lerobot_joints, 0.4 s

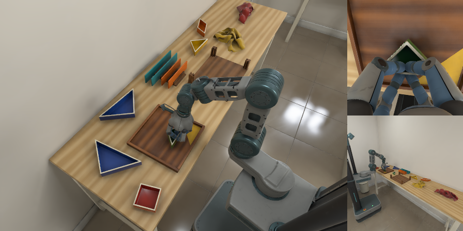R joints 4 -15 -2 131 -12 47 145, 496 92 61, 2 15 -99, -57 -81 -13, 6, tips 0 -12 156, 12 0 156, 0 13 156, -13 0 156. Torso joints 576. Base. Camera 163 541 963, 38 -47 -80, -76 -65 2
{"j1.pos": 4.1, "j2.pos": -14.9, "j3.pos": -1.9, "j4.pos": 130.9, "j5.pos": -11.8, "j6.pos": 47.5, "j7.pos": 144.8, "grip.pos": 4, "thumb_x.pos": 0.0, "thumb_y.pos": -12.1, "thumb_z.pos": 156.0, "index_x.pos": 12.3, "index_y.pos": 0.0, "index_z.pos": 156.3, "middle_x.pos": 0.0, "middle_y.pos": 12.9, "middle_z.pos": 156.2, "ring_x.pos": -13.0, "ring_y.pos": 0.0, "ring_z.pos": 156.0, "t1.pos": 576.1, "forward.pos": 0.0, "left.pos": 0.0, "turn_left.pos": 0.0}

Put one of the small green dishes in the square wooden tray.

{"j1.pos": 3.9, "j2.pos": -14.9, "j3.pos": -0.5, "j4.pos": 132.1, "j5.pos": -11.2, "j6.pos": 44.7, "j7.pos": 144.1, "grip.pos": 0, "thumb_x.pos": 0.0, "thumb_y.pos": 7.0, "thumb_z.pos": 144.5, "index_x.pos": -17.6, "index_y.pos": 0.0, "index_z.pos": 135.1, "middle_x.pos": 0.0, "middle_y.pos": -17.7, "middle_z.pos": 134.8, "ring_x.pos": 17.0, "ring_y.pos": 0.0, "ring_z.pos": 134.0, "t1.pos": 576.2, "forward.pos": 0.0, "left.pos": 0.0, "turn_left.pos": 0.0}
